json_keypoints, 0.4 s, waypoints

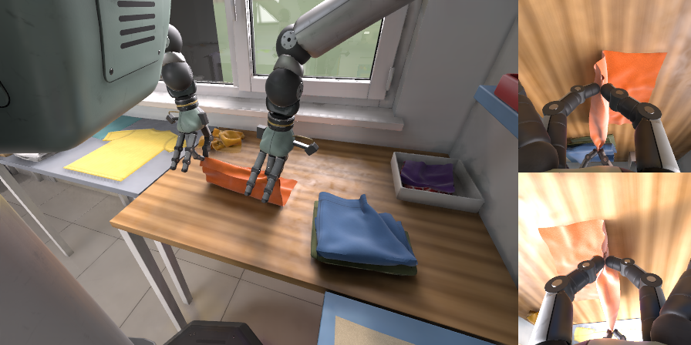R 348 -239 111, 5 9 -100, -90 43 -1, 0, tips 0 -9 145, 23 103 129, 0 9 145, -23 103 129. L 457 -19 115, -6 -13 -99, 90 -44 1, 0, tips 0 4 143, 23 -103 129, 0 -14 145, -23 -103 129. Base. Camera -160 -244 482, 81 8 -58, 6 -100 -5
{"right": {"points": [342.2, -249.4, 230.3, 357.3, -243.5, 111.0, 339.1, -234.8, 110.8], "thumb": [0.0, -9.2, 144.8], "index": [23.0, 102.9, 128.8], "middle": [0.0, 8.6, 144.9], "ring": [-23.0, 102.6, 128.9]}, "left": {"points": [464.0, -3.4, 233.5, 465.8, -23.8, 114.8, 447.8, -14.9, 114.7], "thumb": [0.0, 3.9, 143.1], "index": [23.0, -103.3, 128.5], "middle": [0.0, -13.7, 145.4], "ring": [-23.0, -102.8, 129.0]}, "base": [0.0, 0.0, 0.000]}

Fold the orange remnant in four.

{"right": {"points": [379.0, -267.0, 195.9, 394.2, -261.2, 76.6, 376.2, -252.5, 76.4], "thumb": [0.0, -2.8, 142.2], "index": [23.0, 102.9, 128.7], "middle": [0.0, 0.4, 141.2], "ring": [-23.0, 102.8, 128.6]}, "left": {"points": [501.1, -20.4, 198.4, 503.0, -41.6, 79.9, 485.0, -32.8, 79.7], "thumb": [0.0, -0.1, 141.2], "index": [23.0, -104.3, 127.2], "middle": [0.0, -10.4, 144.5], "ring": [-23.0, -103.0, 129.3]}}
